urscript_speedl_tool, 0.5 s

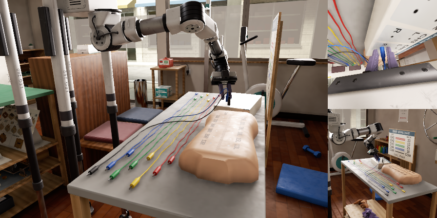R 276 268 1037, 1 74 -68, 100 1 3, 22. Base. Camera 1130, -1 30 96, 100 3 0

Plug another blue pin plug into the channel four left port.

speedl(in_tool([0.026, -0.012, -0.117, -0.01, 0.29, 0.08]), a=5)
rq_move(205)
set_base([0.000, 0.000, 0.000])
